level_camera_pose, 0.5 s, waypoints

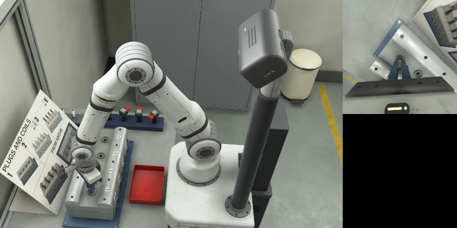R -266 1193 793, 0 100 0, -65 0 76, 9. Base. Camera 1341, 2 71 70, 100 -2 0
R433798448500600500435500576009 B500500500

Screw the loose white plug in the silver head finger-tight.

R434797448500600500463500593024
